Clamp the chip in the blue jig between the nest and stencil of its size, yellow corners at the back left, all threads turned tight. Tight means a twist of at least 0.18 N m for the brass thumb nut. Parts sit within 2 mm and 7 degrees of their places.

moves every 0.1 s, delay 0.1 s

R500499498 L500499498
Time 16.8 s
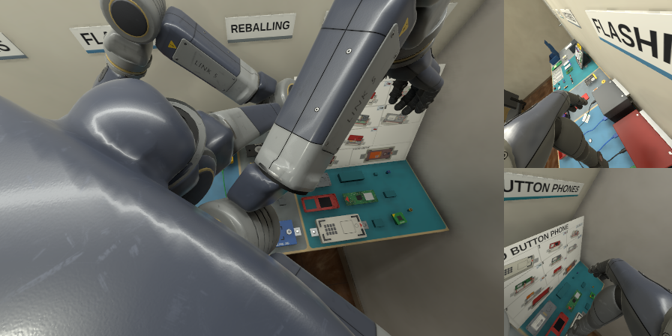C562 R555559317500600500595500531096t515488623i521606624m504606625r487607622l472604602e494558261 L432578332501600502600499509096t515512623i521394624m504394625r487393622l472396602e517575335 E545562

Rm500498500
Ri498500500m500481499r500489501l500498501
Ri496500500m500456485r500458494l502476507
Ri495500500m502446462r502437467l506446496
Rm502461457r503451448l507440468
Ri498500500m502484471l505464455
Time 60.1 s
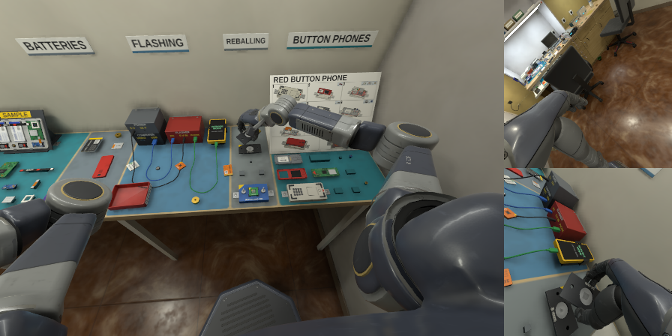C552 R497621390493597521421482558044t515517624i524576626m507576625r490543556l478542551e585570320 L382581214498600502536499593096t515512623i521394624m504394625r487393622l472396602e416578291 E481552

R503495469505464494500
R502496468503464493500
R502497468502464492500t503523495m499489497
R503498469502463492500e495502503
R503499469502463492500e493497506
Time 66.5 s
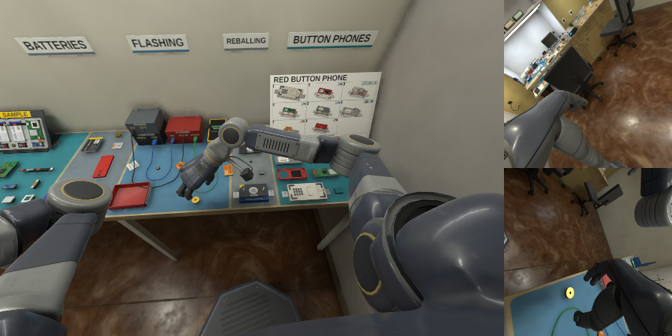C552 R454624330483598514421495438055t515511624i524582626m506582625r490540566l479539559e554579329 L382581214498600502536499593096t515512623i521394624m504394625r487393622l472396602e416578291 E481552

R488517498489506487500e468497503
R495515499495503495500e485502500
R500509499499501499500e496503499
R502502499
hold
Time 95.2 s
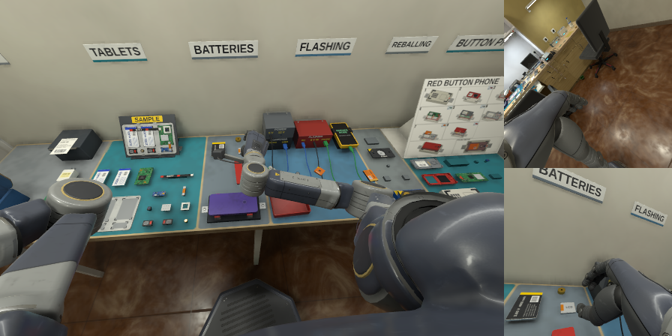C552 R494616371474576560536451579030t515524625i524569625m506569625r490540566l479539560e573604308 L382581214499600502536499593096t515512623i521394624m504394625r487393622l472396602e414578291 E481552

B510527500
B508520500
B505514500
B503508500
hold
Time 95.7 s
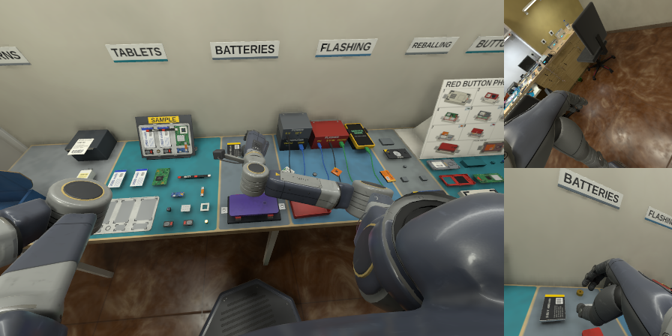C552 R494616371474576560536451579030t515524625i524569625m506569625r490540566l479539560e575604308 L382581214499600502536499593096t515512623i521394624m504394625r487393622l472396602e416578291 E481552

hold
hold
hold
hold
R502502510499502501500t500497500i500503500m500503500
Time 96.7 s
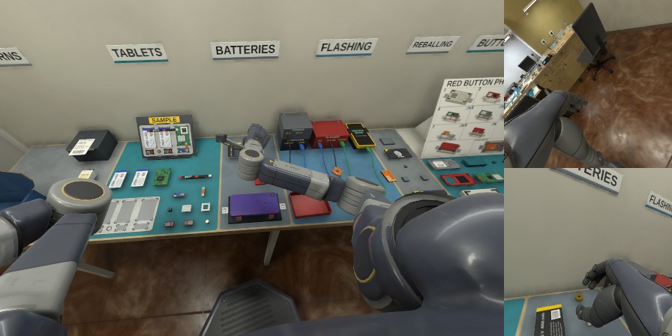C552 R497619389477576561557460572036t515521625i524572625m506572625r490540566l479539560e565603313 L382581214498600502536499593096t515512623i521394624m504394625r487393622l472396602e416578291 E481552

R509508538482522509500e463483524
R506509528473516504500e463474526
R503513520471511501500e463470524
R501516514473508499500
R501516507482504499500
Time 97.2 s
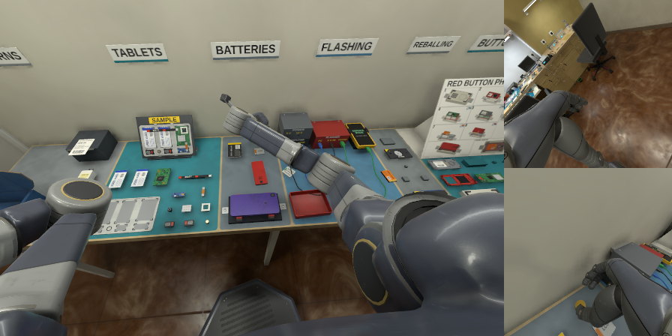C552 R501627405485594531582494557036t515521625i524572625m506572625r490540566l479539560e545590325 L382581214498600502536499593096t515512623i521394624m504394625r487393622l472396602e416578291 E481552

R501514501492501499500
R502508499
hold
R501500500
R501500500
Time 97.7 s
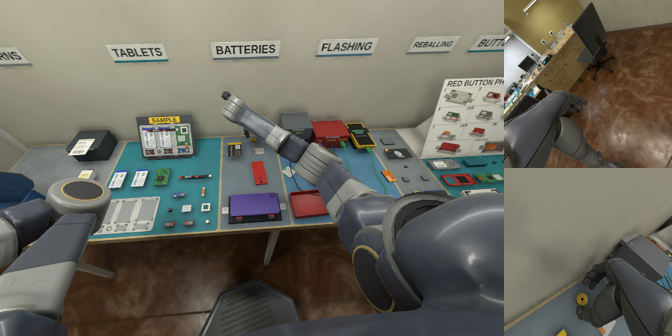C552 R501632406487597520583500556036t515521625i524572625m506572625r490540566l479539560e542589326 L382581214498600502536499593096t515512623i521394624m504394625r487393622l472396602e416578291 E481552

R501500499
R503505499
R504511499
R503514500
R502513500
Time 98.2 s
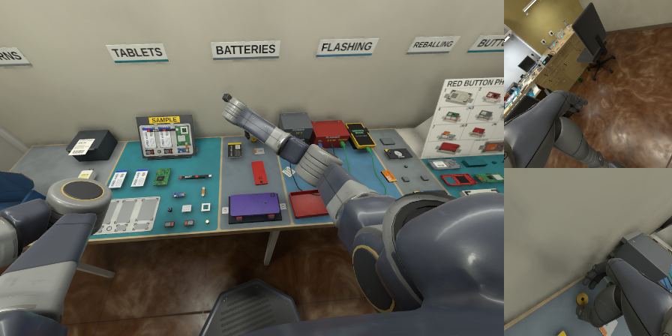C552 R502635406487597520583499556036t515521625i524572625m506572625r490540566l479539560e542591325 L382581214498600502536499593096t515512623i521394624m504394625r487393622l472396602e416578291 E481552

R501511499500500501500
R501507499
R501503499
hold
hold
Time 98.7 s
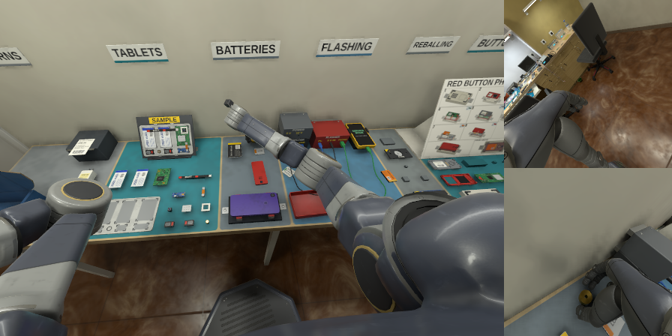C552 R502640406486597520583500556036t515521625i524572625m507572625r490540566l479539560e542592324 L382581214498600502536499593096t515512623i521394624m504394625r487393622l472396602e416578291 E481552

Rt500506500i500496500m500496500
Rt500507500i500495500m500495500
Rt500506500i500495500
Rt500506500i500495500m500495500
Rt500505500i500495500m500495500
Rt500505500i500495500m499494500
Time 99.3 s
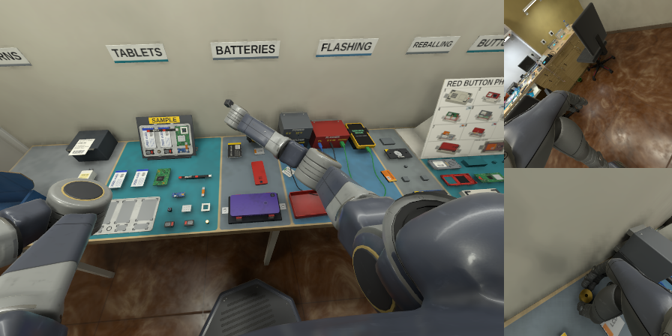C552 R502639406487597520583500556023t515529625i524565625m507569626r490540566l479539560e542592324 L382581214498600502536499593096t515512623i521394624m504394625r487393622l472396602e416578291 E481552

Rt500500499i500499500m499494500
Rt500502499i500499500m499498499
Rt501509498i499496499m500495498r500500499l500500499
Rt502515496i499493498m500493497r500500497l500500497
R500500498t502518494i499491497m500490496
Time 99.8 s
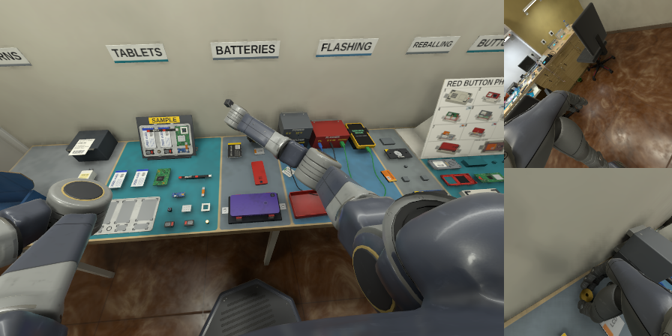C552 R502639406487597520583500556018t515532624i524563626m506568626r490540565l479539559e542592324 L382581214498600502536499593096t515512623i521394624m504394625r487393622l472396602e416578291 E481552

R500496498r500500497l501500497
R500489499t501516495r500500497
R501480499502500500500t500515495r500500497l501501498
R502473497504500500500r500500497l500500498
R507470493513498500500e523505497
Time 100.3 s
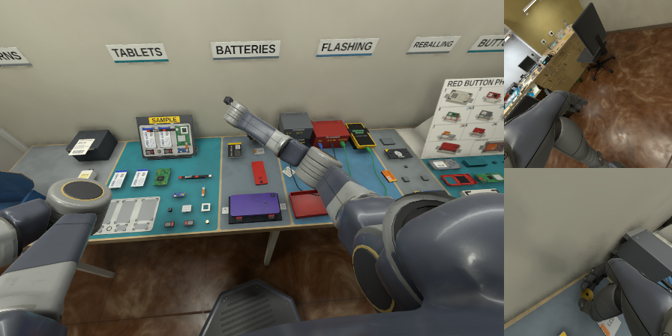C552 R502634406487597522583499556016t516533624i524561625m507567625r491540560l479540555e544591325 L382581214498600502536499593096t515512623i521394624m504394625r487393622l472396602e416578291 E481552

R511469488524496500500r500501497l500500498e537516488
R518474481529494499500e544526478
R524478475531491497500e548528469
R531483468523488492500r499501499l500501499e552523463
R537487462512486486500e553513462
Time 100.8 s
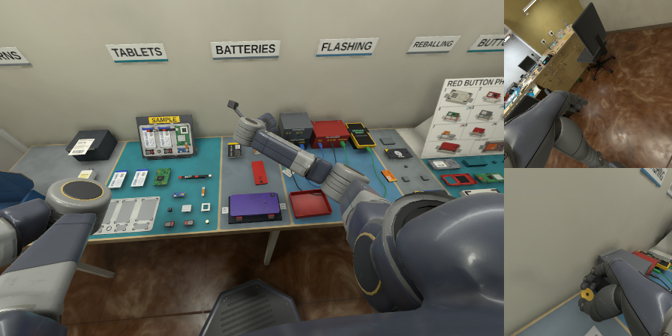C552 R511619398485578561575469558016t515533624i524561625m507567625r491541557l479540552e569603311 L382581214498600502536499593096t515512623i521394624m504394625r487393622l472396602e416578291 E481552

R542491461504486482500e553504462
R543496461499488481500r500501499l500501499e551496462
R541500462499491483500e546492461
R540502465501493486500e542489459
R532502471501495490500e533488464
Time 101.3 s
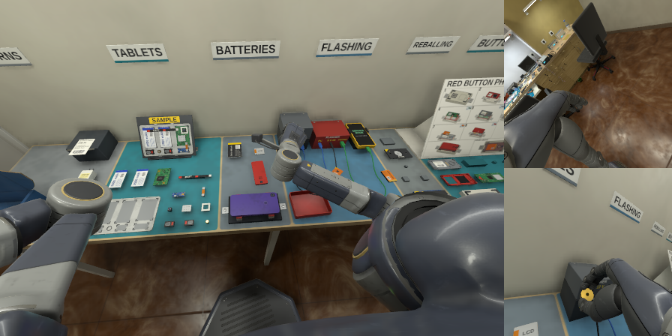C552 R534615377495577564548446569016t515533624i524561625m507567625r490542556l478541551e596601289 L382581214498600502536499593096t515512623i521394624m504394625r487393622l472396602e416578291 E481552

R523502478501497495500e522490472
R513502488
R505501496500500499500
hold
hold
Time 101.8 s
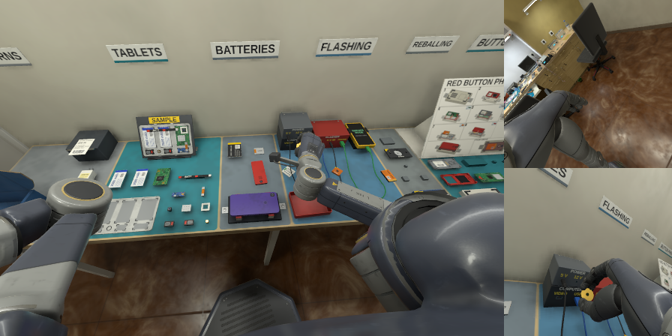C552 R542616370498576565541442570015t515533624i524561625m507567625r490542556l478541551e602598281 L382581214498600502536499593096t515512623i521394624m504394625r487393622l472396602e416578291 E481552

hold
Re495509493
Re488521483
Re484526479
Re481526479
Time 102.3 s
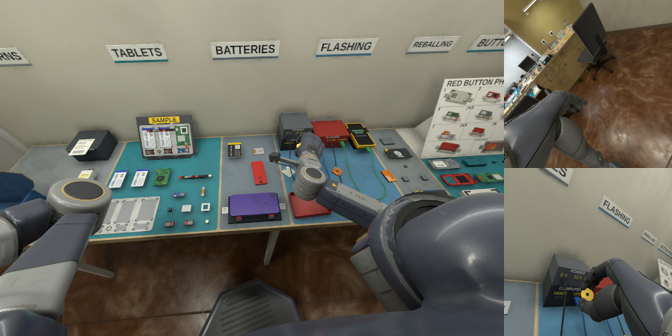C552 R542616370499576564541442570015t515533624i524560625m507567625r490542556l478541551e597606275 L382581214498600502536499593096t515512623i521394624m504394625r487393622l472396602e416578291 E481552

Re479524479
Rt499514496i498495499m500492498r500501500e478523480
Rt498510497i500502501m500492498e480519484
hold
Ri500501500
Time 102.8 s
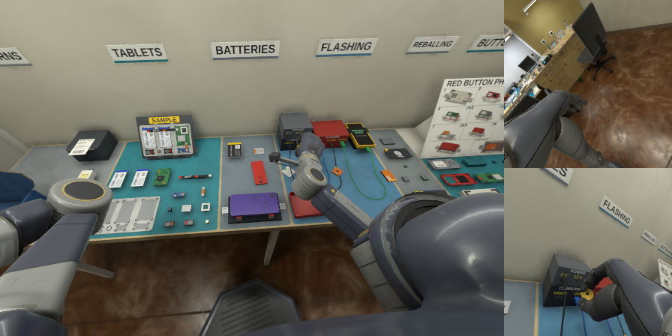C552 R542616370499577564541442570013t515534624i523557624m507568626r490543556l478541551e588616266 L382581214498600502536499593096t515512623i521394624m504394625r487393622l472396602e416578291 E481552

hold
hold
R495502496497496502500
R489506493492492504500
R484510491488489506500
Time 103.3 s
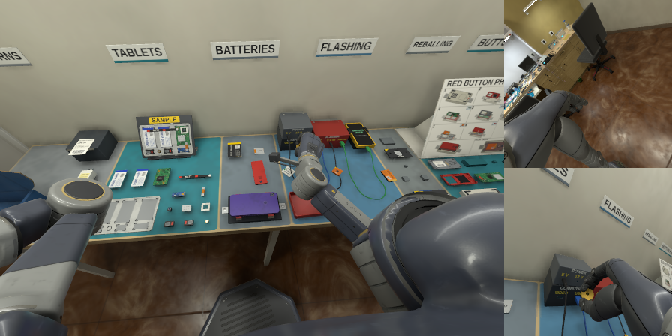C552 R540617369494579562539445574014t515534624i523558624m507569626r490543556l478541551e590614267 L382581214498600502536499593096t515512623i521394624m504394625r487393622l472396602e416578291 E481552

R479513490486485508500
R476516489486482510500m499490496
R475519488486482512500t499512496m499489496
R478520489488484512500t499513496i500499500m499488496
R482520491491487510500t499514495m500488495
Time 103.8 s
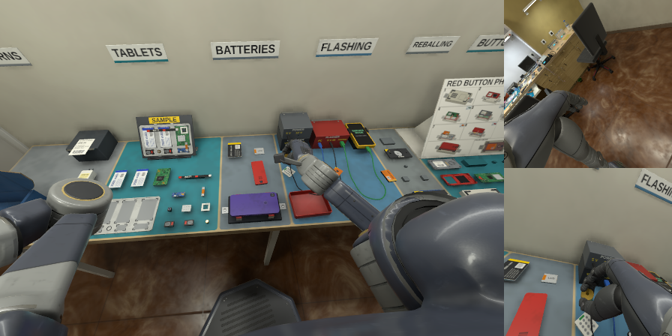C552 R527626363465587534521472594013t515534624i523558624m506568626r490543556l478541551e598607269 L382581214498600502536499593096t515512623i521394624m504394625r487393622l472396602e416578291 E481552

R488519493493490508500i500498499
R491516495495493506500t499514495m500487495
R494512496497495504500e506492503
R496509497499496503500t498510497i500502501m500490497e505493503
R498505498499498502500
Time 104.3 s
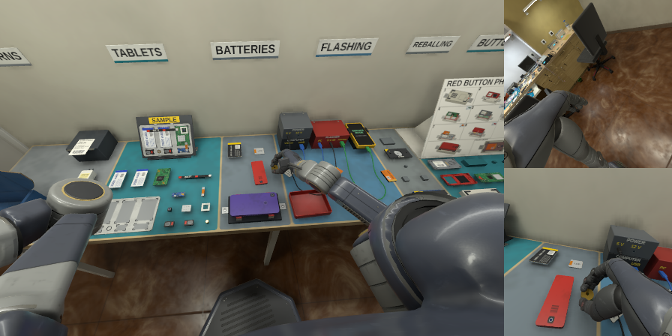C552 R521635360450585519509484598013t515534624i523557624m507568625r490543556l478541551e602602270 L382581214498600502536499593096t515512623i521394624m504394625r487393622l472396602e416578291 E481552

hold
hold
R500503499499502500500
R499506499499503500500
R500506499499502500500
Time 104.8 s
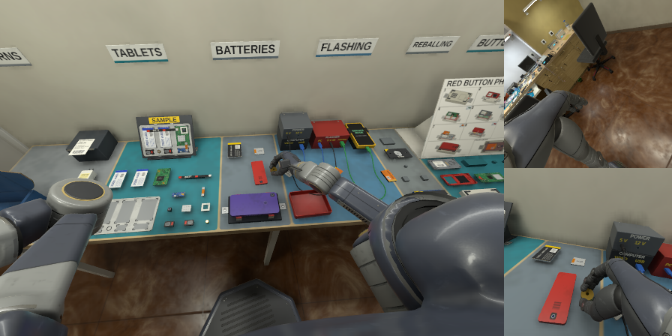C552 R520637359449584517510485598014t514534624i523558624m507568626r490543556l478541551e601604270 L382581214498600502536499593096t515512623i521394624m504394625r487393622l472396602e416578291 E481552

R500504499499502500500
R500502499
hold
R500500499
hold
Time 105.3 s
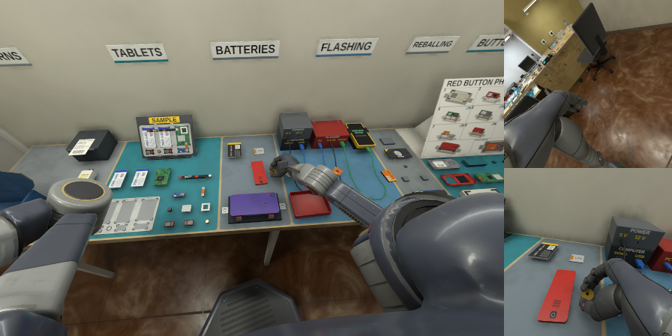C552 R520639359450585518512487598014t514534624i523558624m507568626r490543556l478541551e599605269 L382581214498600502536499593096t515512623i521394624m504394625r487393622l472396602e416578291 E481552

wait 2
Rt500505499m499494498
R500498499t500499500i500499500m500499500
Rt500499500i500502500m500502500
Rt500498500i500503500m501503500
Rt500497499i500505500m500504499
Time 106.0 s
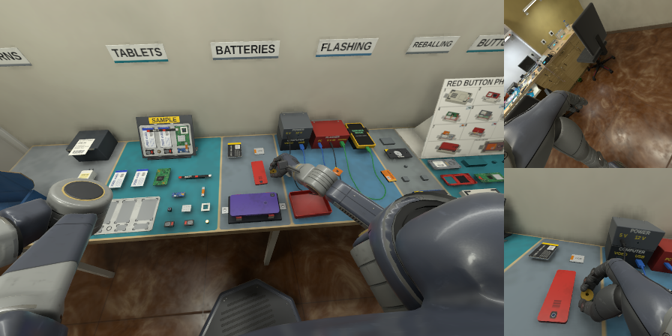C552 R520639359450585518512487598017t514532624i523559624m507570626r490543556l478541551e600605269 L382581214498600502536499593096t515512623i521394624m504394625r487393622l472396602e416578291 E481552

R500498499t500491500i500510501m500507500r500499502l500499501
R500494499t500491500i500510501m499504500r500500504l501497503
R500490500499500498500m499499500r500499503l501498505
R499490501497497488500t501497500i501504500r500497504l500499503
R498491503495494477500r500498504l500500502
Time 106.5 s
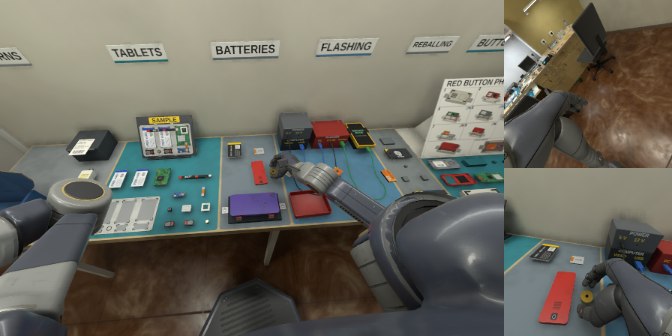C552 R520636360453587516511488599035t514523624i523571625m506574626r490542560l479539555e600602275 L382581214498600502536499593096t515512623i521394624m504394625r487393622l472396602e416578291 E481552

R496493504494493472500r500498504l500500502e496471563
R496495504493493472500r500500502e490469562
R497496503494494477500r500500502l501500502e486474549
R498497501496495484500e487480534
R499498500498497491500r500500502l500500502
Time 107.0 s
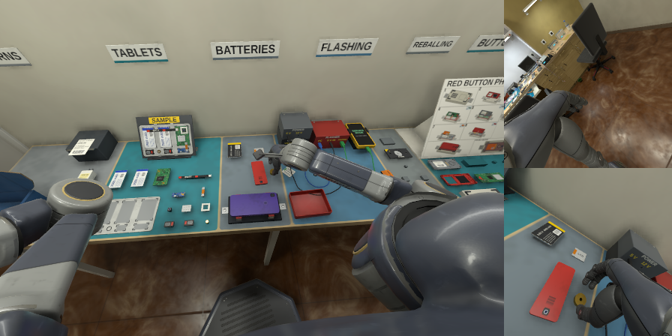C552 R520634361496600502495498600036t515522624i524572625m506573626r490540565l479539558e596588303 L382581214498600502536499593096t515512623i521394624m504394625r487393622l472396602e416578291 E481552

R500499499
hold
hold
R501504499500501501500
R501509498499500501500
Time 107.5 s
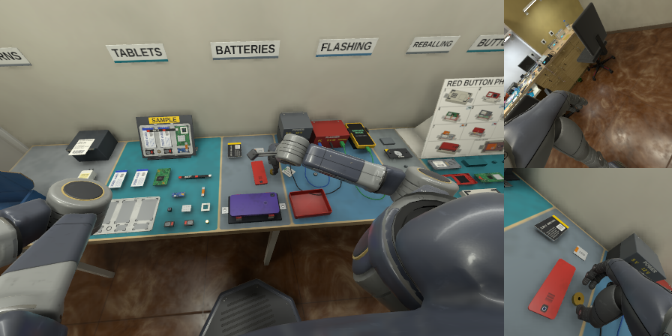C552 R520635361500600501493499600036t515522624i524572625m506573626r490540566l478539559e595588304 L382581214498600502536499593096t515512623i521394624m504394625r487393622l472396602e416578291 E481552

R500511498
R500510499
R500508499
R500506499
hold
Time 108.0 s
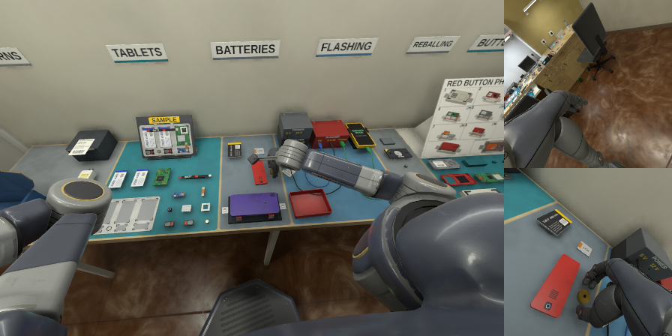C552 R520640361500600500493500600036t515522624i524572625m506573626r490540566l478539559e595590302 L382581214498600502536499593096t515512623i521394624m504394625r487393622l472396602e416578291 E481552

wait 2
Rt500504500i500496500m500494499
hold
Rt500504500i500496500m500495500
Rt500503500i500496500m500496500
Rt500503500i500496500m500496500
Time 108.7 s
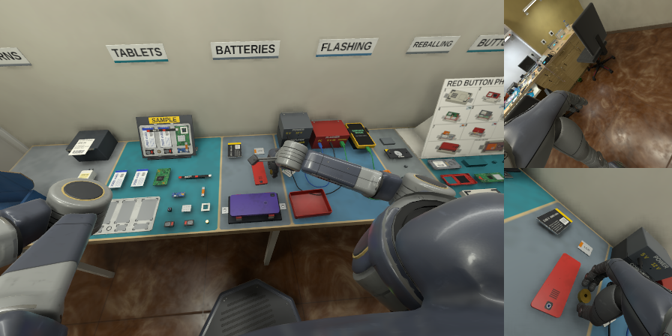C552 R520640361500600500493500600026t515526624i524568625m506567625r490540566l478539559e595590302 L382581214498600502536499593096t515512623i521394624m504394625r487393622l472396602e416578291 E481552

Rt500503500i500496500m500495500
Rt500504500i500496500m500496500
Rt500499500i500496500m500501500
Ri500495500
Ri500497500
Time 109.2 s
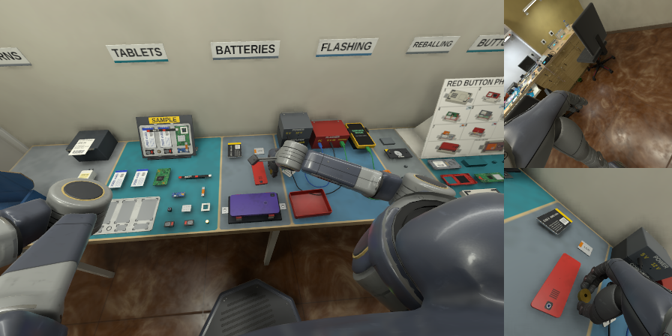C552 R520640361500600500493500600021t515527624i524562625m506564625r490540566l478539559e595590302 L382581214498600502536499593096t515512623i521394624m504394625r487393622l472396602e416578291 E481552

Rt501508498i499499499m500496499r500501499
Rt501513497i499498498m500494498r500500497l501500497
R500497499t501510498i499498499m500496499
R500493499t500509498i499496499m500496499r500500497
R500487499t500510498i499495499m500494498r500500497l501501497
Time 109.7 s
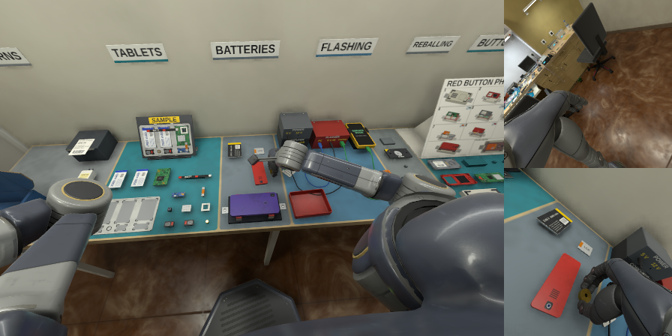C552 R520639361500600500493500600018t515529624i524562625m506563625r490540563l479539557e595590302 L382581214498600502536499593096t515512623i521394624m504394625r487393622l472396602e416578291 E481552

R500481499t501511497i499494498r500500497
R499476498507499502500r500500497l500501498
R498474496519497505500r500500497l500500498e513503481
R495475493526494507500m500493497l500500498e518511468
R491479492528490508500t501512497r499501498l500501498e514517461
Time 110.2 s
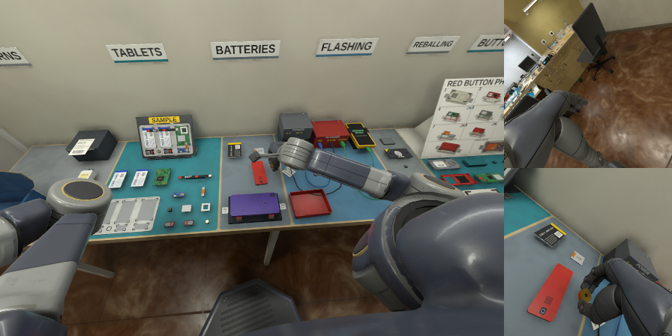C552 R519628361495598518490481598017t515529624i524561625m506563625r491540559l479540553e600591295 L382581214498600502536499593096t515512623i521394624m504394625r487393622l472396602e416578291 E481552

R486483492527487506500t501514496i499493498m499492497e509518462
R481484491525486504500t501516496r500501499e504516469
R480484492520488502500t501516495r500501499l500501499
R483485494514493501500m500492497
R489489496509496501500r500501499
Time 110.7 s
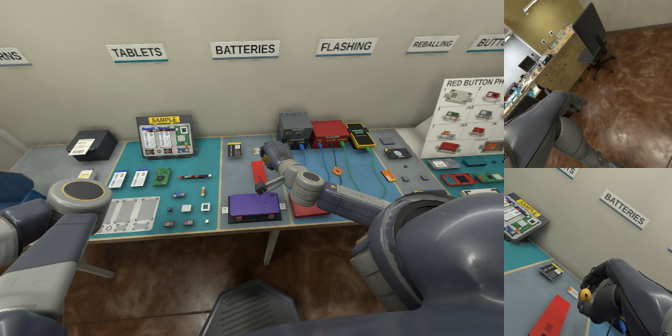C552 R510618358479580556473441576017t516530624i524561625m506563625r490541557l478541551e601599281 L382581214498600502536499593096t515512623i521394624m504394625r487393622l472396602e416578291 E481552

hold
R500498499
Rr499501499
hold
R500500499 B499498498
